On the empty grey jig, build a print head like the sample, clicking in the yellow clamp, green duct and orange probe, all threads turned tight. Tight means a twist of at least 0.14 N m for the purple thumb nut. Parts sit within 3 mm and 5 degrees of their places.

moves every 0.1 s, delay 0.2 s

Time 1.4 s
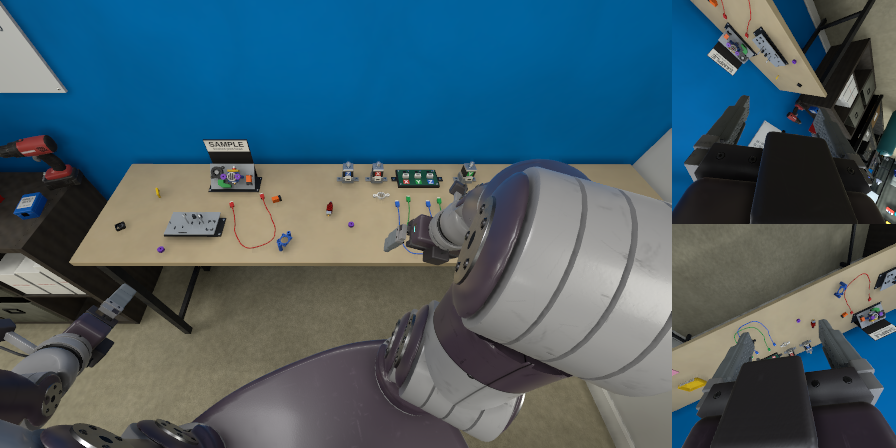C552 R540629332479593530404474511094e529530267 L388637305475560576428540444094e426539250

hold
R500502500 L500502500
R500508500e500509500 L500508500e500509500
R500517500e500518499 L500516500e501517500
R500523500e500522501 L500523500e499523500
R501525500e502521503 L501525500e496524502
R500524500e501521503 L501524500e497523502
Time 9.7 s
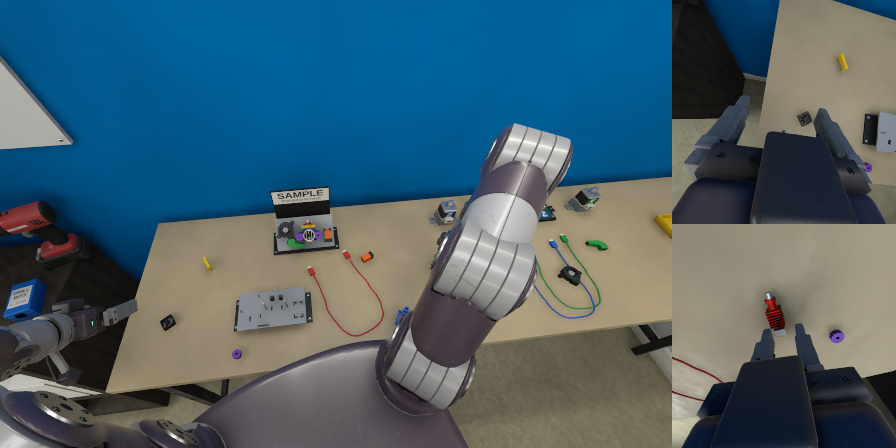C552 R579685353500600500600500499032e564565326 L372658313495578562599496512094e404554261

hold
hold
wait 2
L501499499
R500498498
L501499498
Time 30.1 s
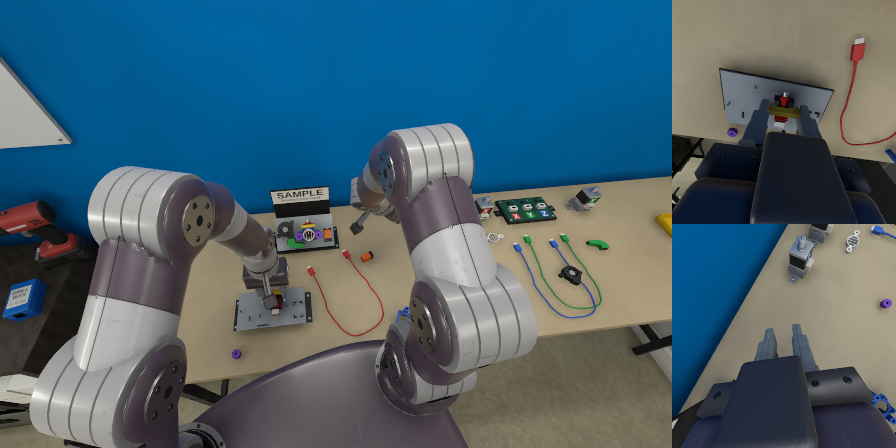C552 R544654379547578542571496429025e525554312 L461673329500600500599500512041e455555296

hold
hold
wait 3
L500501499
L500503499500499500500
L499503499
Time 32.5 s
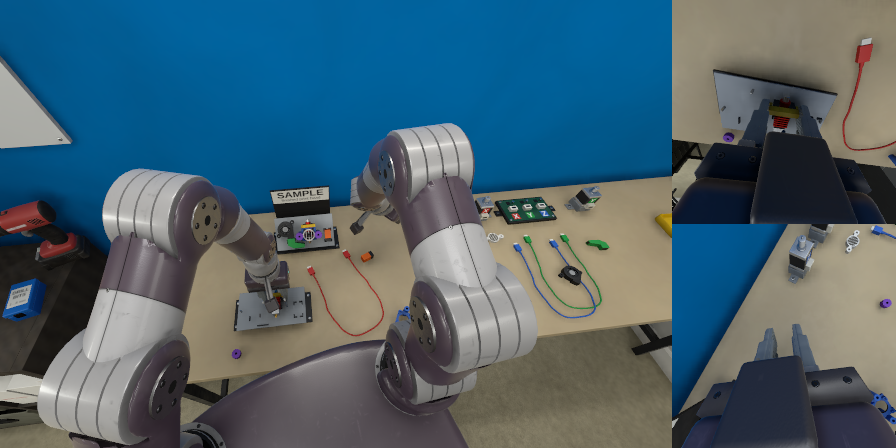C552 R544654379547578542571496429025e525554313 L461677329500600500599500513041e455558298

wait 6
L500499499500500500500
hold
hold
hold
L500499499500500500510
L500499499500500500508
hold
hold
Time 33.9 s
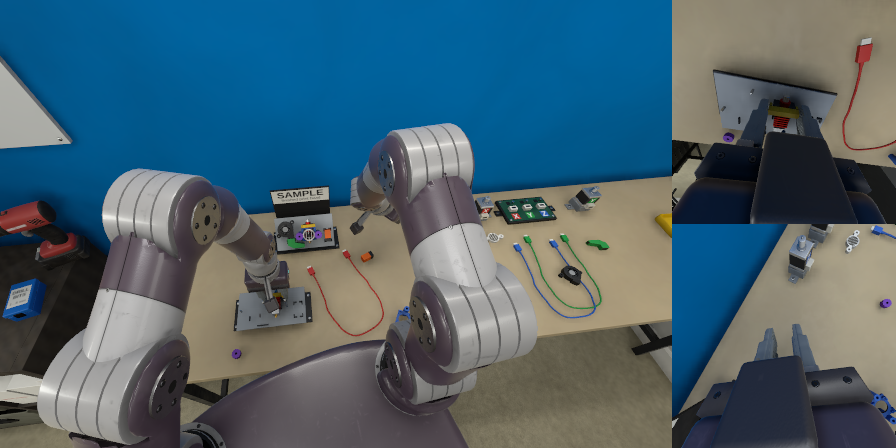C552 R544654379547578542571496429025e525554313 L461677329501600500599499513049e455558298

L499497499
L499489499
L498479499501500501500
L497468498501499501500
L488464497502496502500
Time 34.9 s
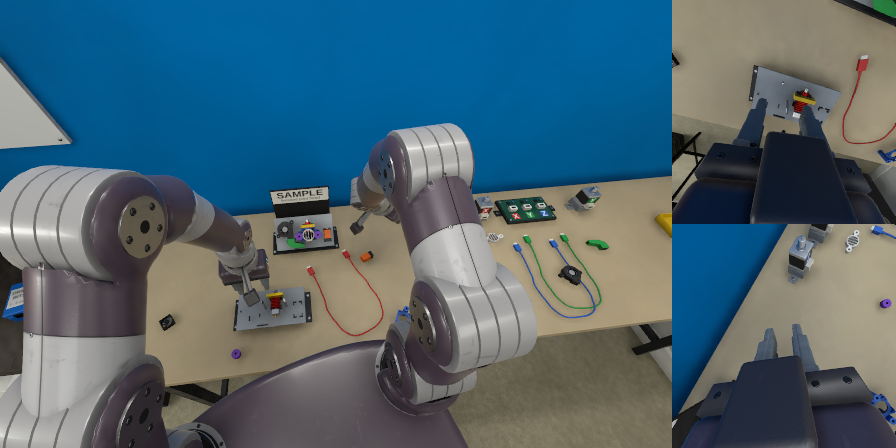C552 R544654379546578542571496429025e525554313 L444659326492599508596505529049e446543283

L438495486507479513500
L438495486507479514500
L438495486506479514500
L437495485505479514500
L437495485505479515500
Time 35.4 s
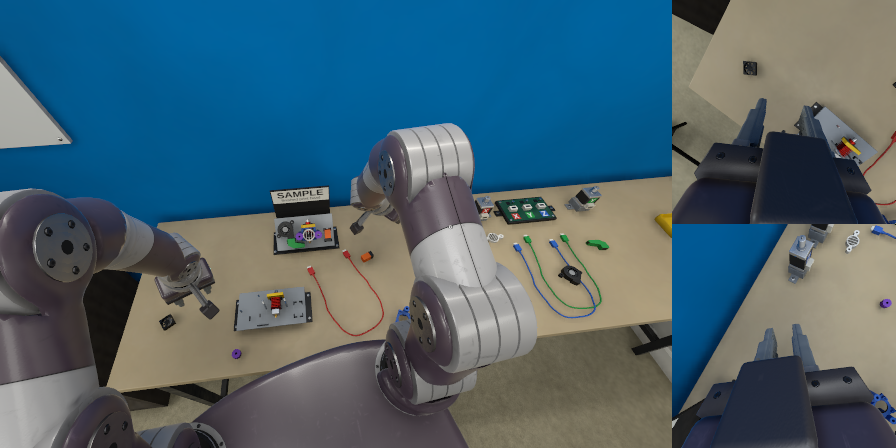C552 R544654379546578542571496429025e525554313 L407656318464592514572517567049e437545275

L439495485504480515500
L442495485503481514500
L450494486501486511500
L460495488500491508500
L473496492499494505500
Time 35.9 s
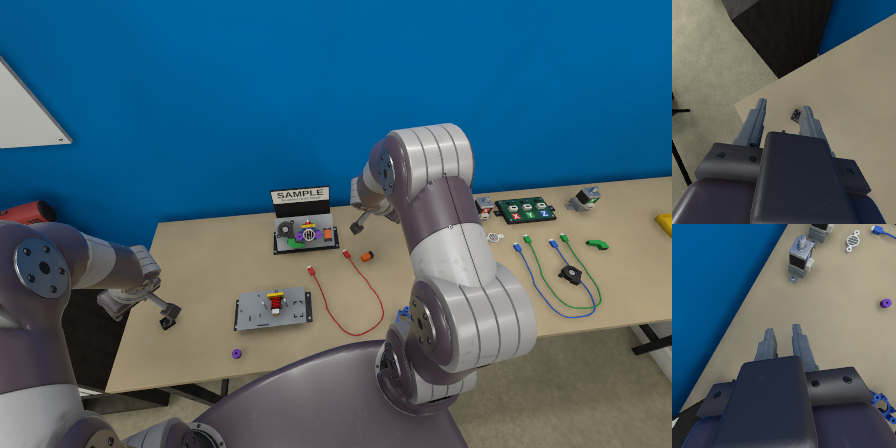C552 R544654379546578542571496429025e525554313 L378654312442581504542525588049e429551274

L485497495499496503500
L494498497
hold
hold
hold
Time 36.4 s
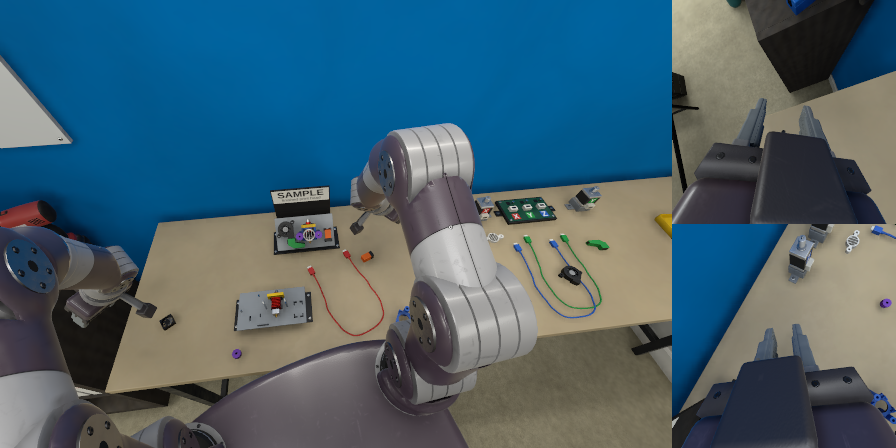C552 R544654379547578542571496429025e525554313 L367652309437578499533528590049e426553274

B499498500
B498493500
B497486500
B496479500
B494473500
B492468500
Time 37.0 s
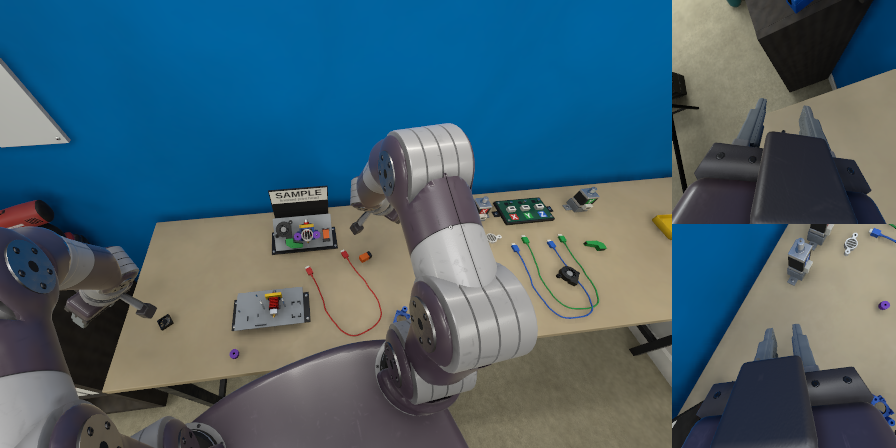C552 R544653379547577542571496429025e528554313 L368653309437578499533528590049e429553275

B491463500
B490458500
B489453500
B488448500
B487444500
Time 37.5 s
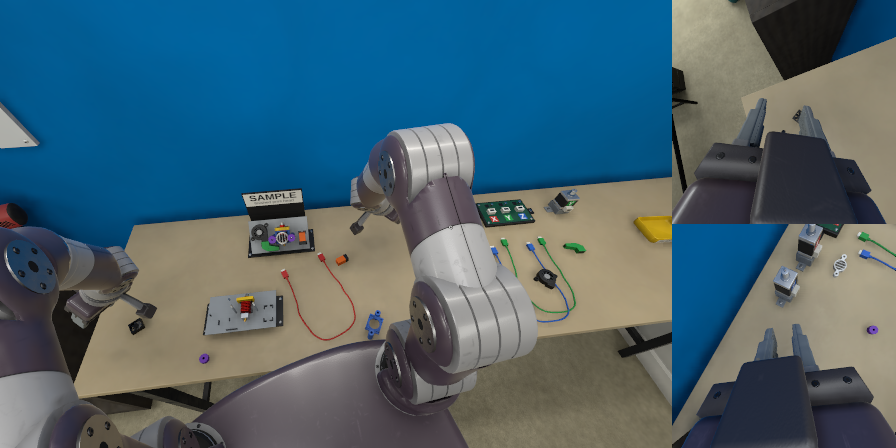C552 R544653379547578542571496429025e526554313 L368653309437578499533528590049e426553274

B487440500
B486438500
B485434500
B484433500
B484431501
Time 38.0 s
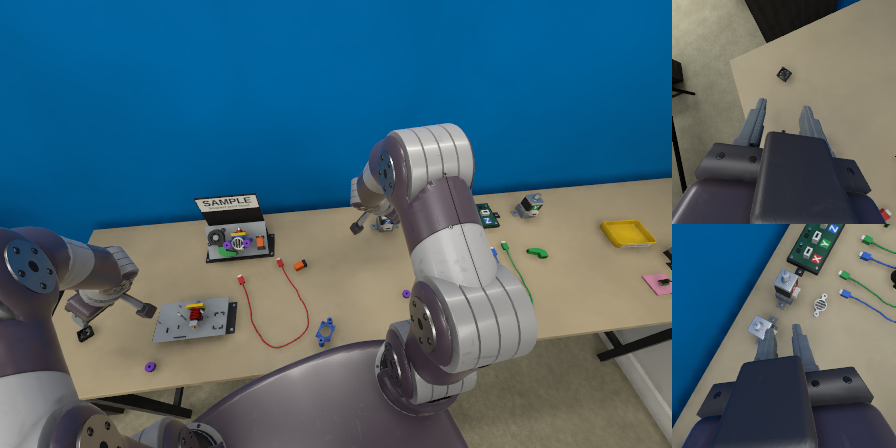C552 R544654379547578542571496429025e530554313 L368652309437578499533528590049e430553275

B484431500
B484430500
B484430500
B484430500
B484432500
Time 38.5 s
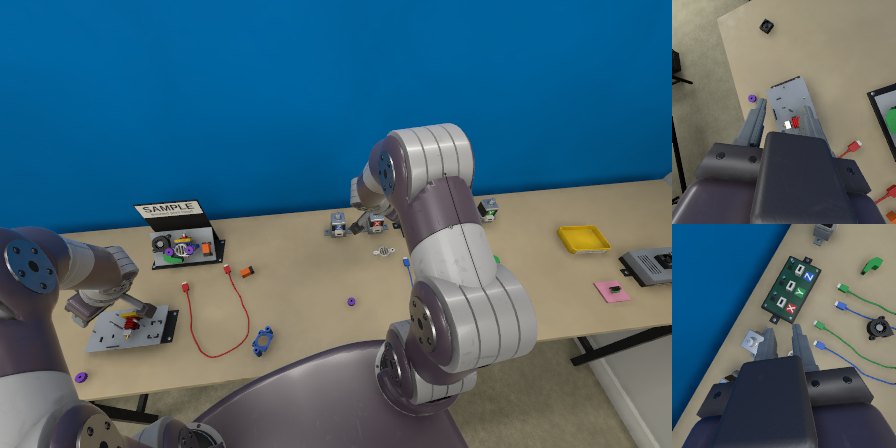C552 R544654379547578542571496429025e529554313 L368652309437578499533528590049e430553275

B485434500
B485436500
B486439500
B487443501
B488446500
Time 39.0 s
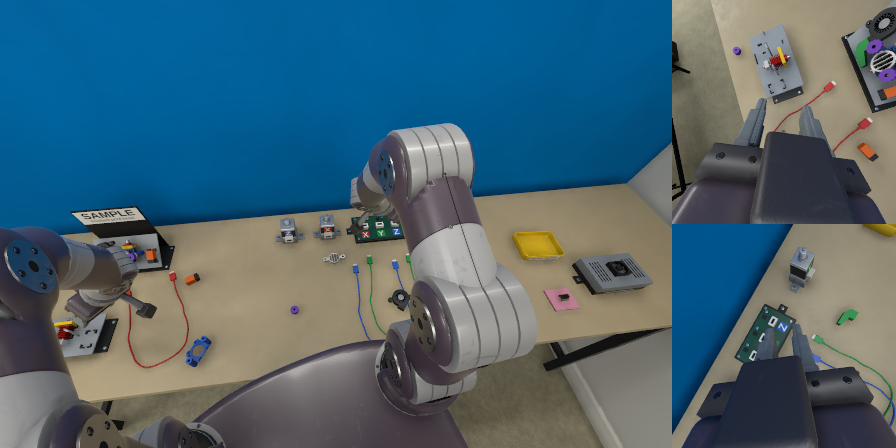C552 R544654379546578542571496429025e528554313 L367652309437578499533528590049e428553275

B488450500
B489456500
B491461500
B492465500
B493471500
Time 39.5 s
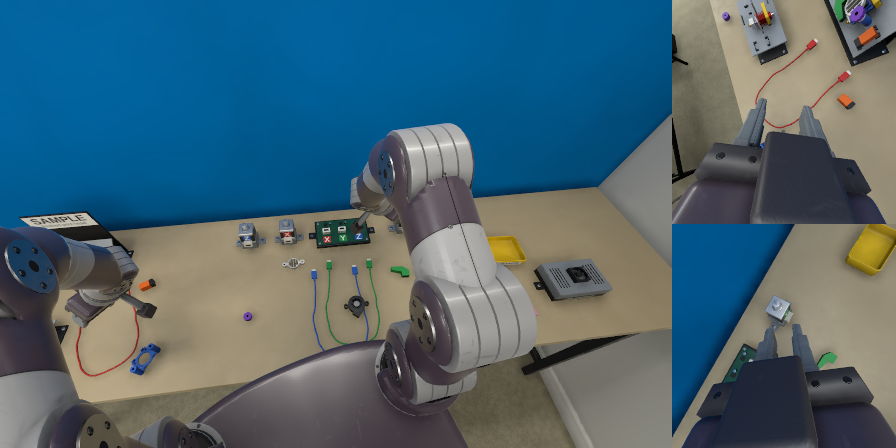C552 R543654379546578542571496429025e526554313 L367652309437577499533528590049e427553275

B495477500
B497484500
B498490500
B499495500
hold
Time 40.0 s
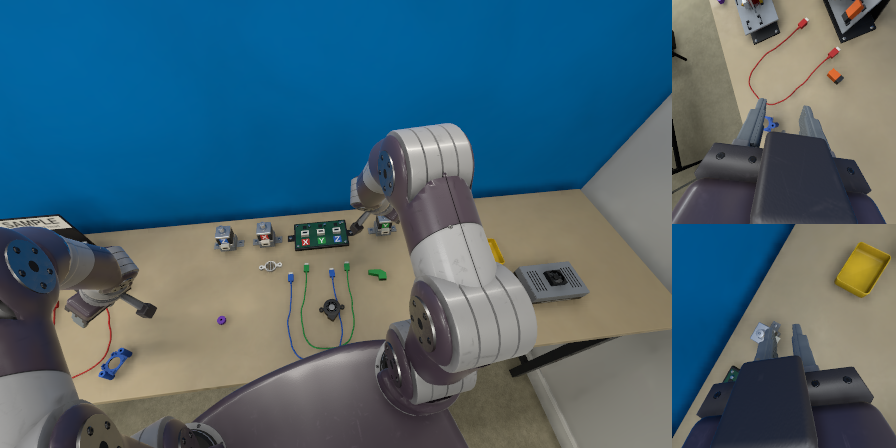C552 R543654379546578542571496429025e525554313 L367652309437577499533528590049e425553274

hold
hold
hold
hold
R501501497493501503500 L510501500500502499511
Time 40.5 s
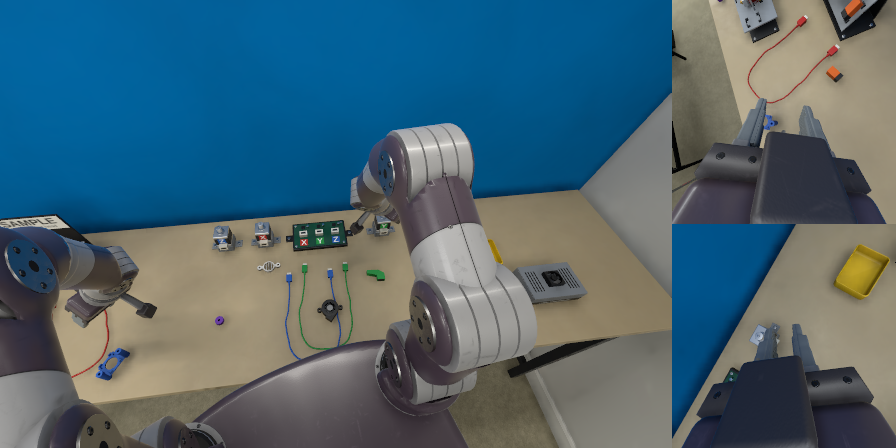C552 R544654379547578542571496429025e526554313 L368652309437578499533528590049e426553274

R500502495485502507500 L520503502499504498500
R499502493476504512500 L532505505498507497500
R498503491469505515500 L543507506498510495500
R494504491471503525500 L553508506496515493500
R490502492479501537500 L560509506491520491500
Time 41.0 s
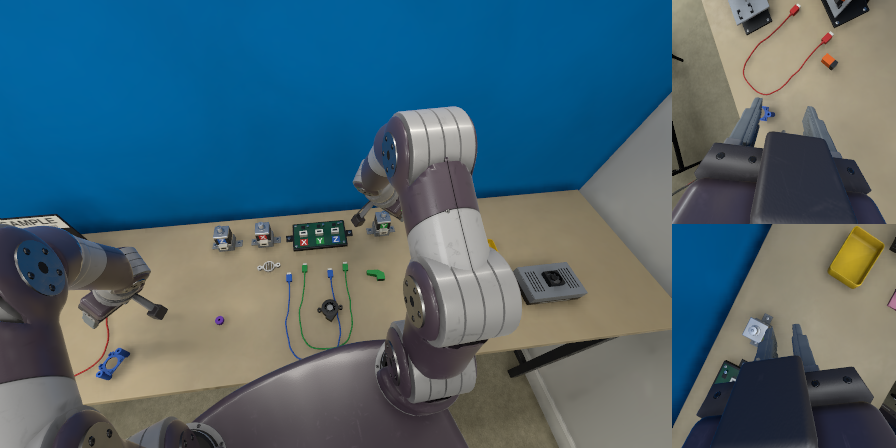C552 R544654377538591517568485429025e528551323 L378654311440580502541529587060e431552274

R488499497496500542500 L564510506489523490500
R488497504514500541500 L566510507489525489500
R492495508527501532500 L564509506489525490500
R496493509534503521500 L561509506489524491500
R499493507532505512500 L559509506488524492500
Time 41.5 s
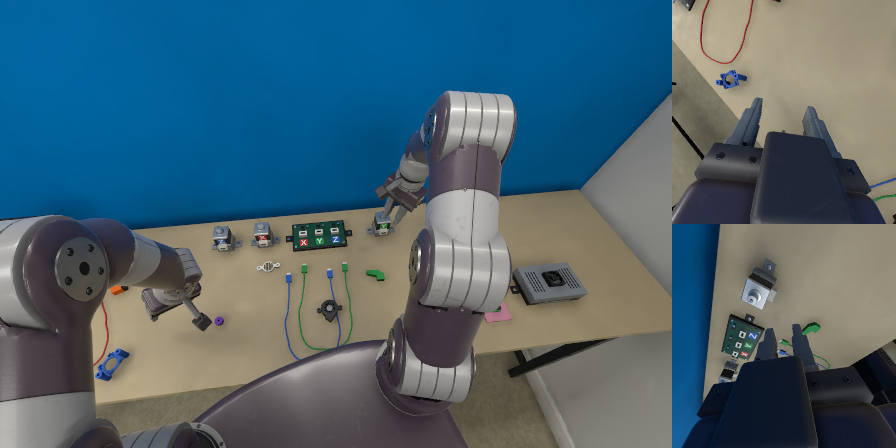C552 R538655376473596508568525431025e544550322 L411660315456589508575532557060e442548277

R501495504523505506500 L561510506487525492500
R501497502514503503500 L564510506488525492500
R501498501507501502500 L565510507490526492500
R500499499 L565511507492527490500
L566511507494527488500
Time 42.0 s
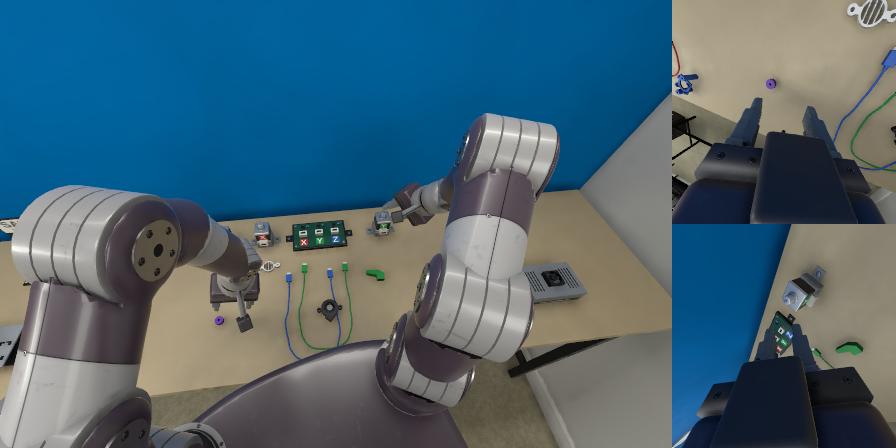C552 R538653379460578548557562446025e547552313 L446665319470595504595529510060e457550285

L566512507496527487500
L565514506496527487500
L561516506495524488500
L553518505496517491500
L539518504498511494500
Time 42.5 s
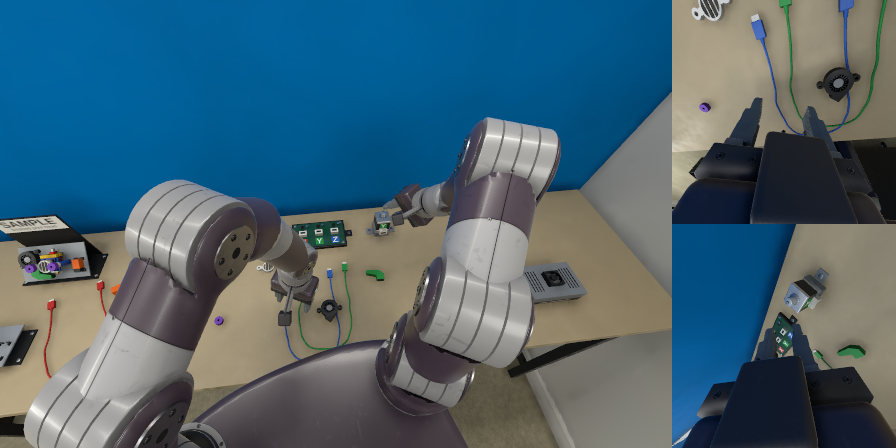C552 R538653379460578549557563447025e547552313 L481672322491600503591509459060e472557291

L522516502499507496500
L510511500500504497500
hold
hold
L500500499500500499500
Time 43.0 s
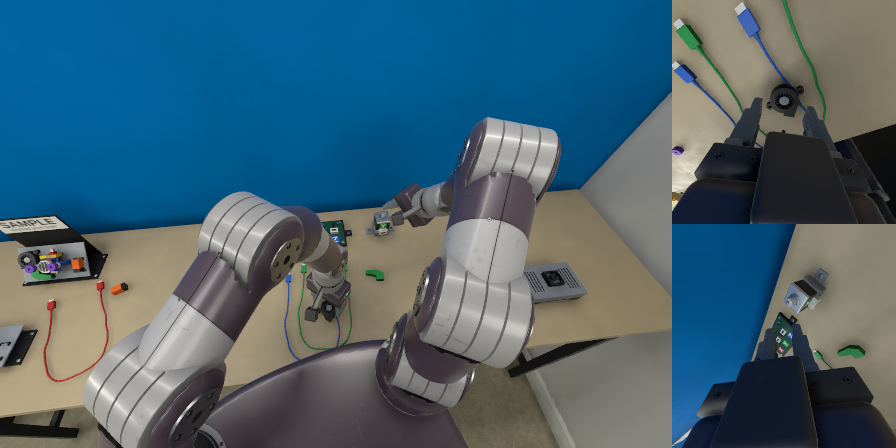C552 R537653379460578548557563447025e547552312 L496680324499600500583501445060e478564294

L500500499
hold
hold
hold
hold
hold
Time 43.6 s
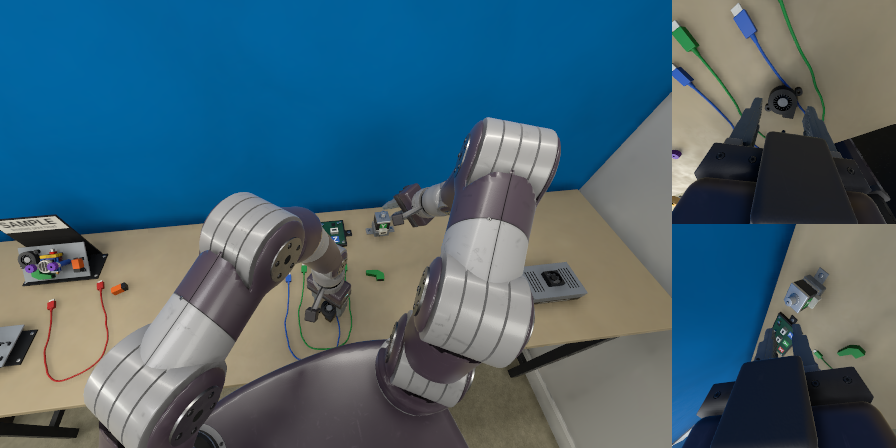C552 R537653379460578548557563447025e547552312 L496680324500600500583500445060e478564294

L499505500
L498512500
L498513499
L499511499
L499506499
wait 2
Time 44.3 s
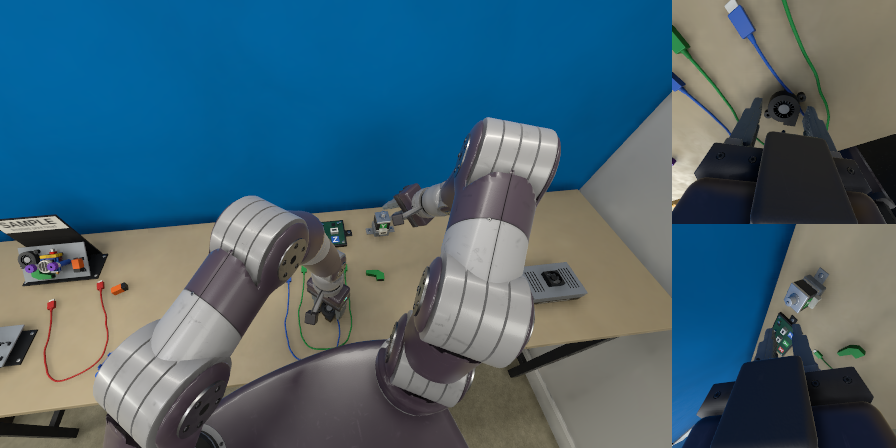C552 R537653379460578548557563447025e547552312 L496686324500600500583500445060e479568296

L500499499
L500500499500500500460
L500500499500500500460
L499499499500500500460
L499499499500500500490
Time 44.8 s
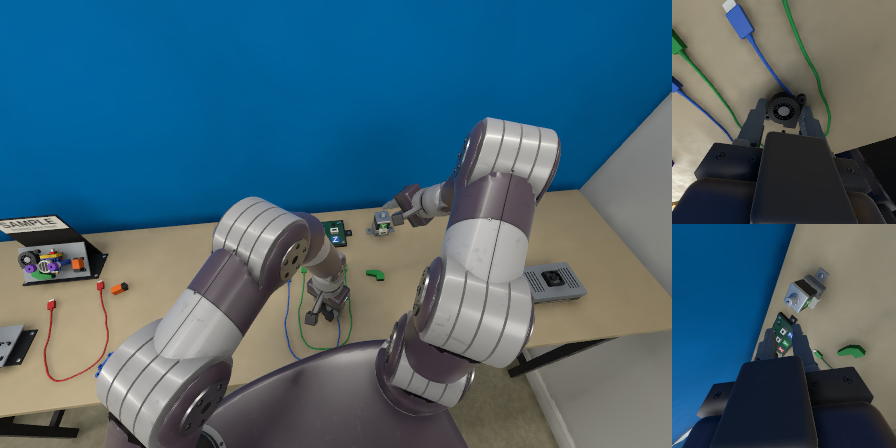C552 R537653379460578548557563447025e547552312 L496686324500600500583500445044e479568296

L499498499501500500490
L499490499501499500490
L495481498501498501500
L476475496501495503500
L456473494502491505500
L443476493503485508500
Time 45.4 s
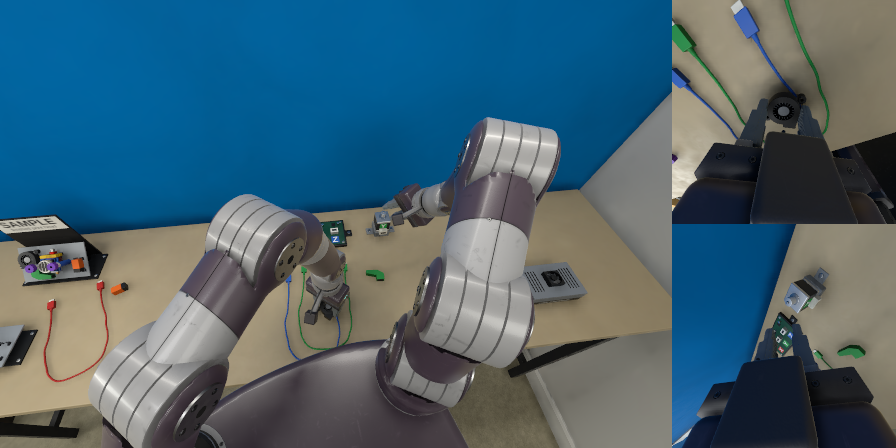C552 R537653379460578548557563447025e547552312 L493681324499600501585502447044e475562293

L436481492504480511500
L433484491504478513500
L433486490503478514500
L433487490504478513500
L433487491506478511500
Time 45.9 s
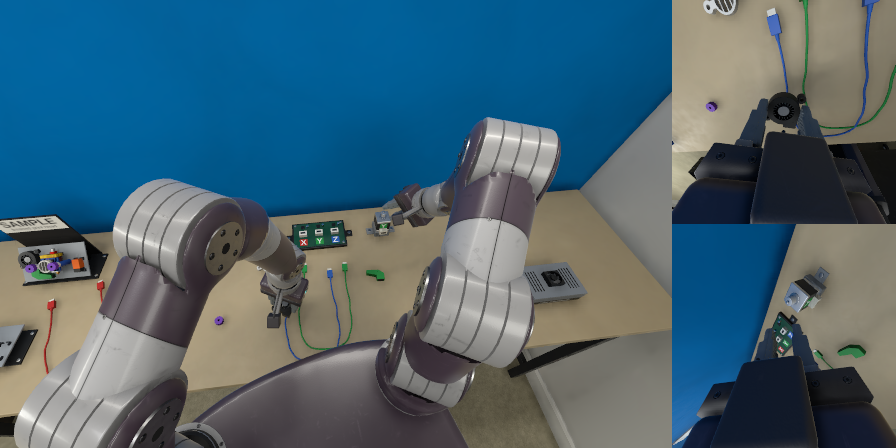C552 R538653379460578548557563447025e547552313 L458669320479598504596521482044e460552288

L432488491508478509500
L433488492510479508500e471494488
L433488491511479509500e472495488
L433488491511479510500
L433488491510479510500
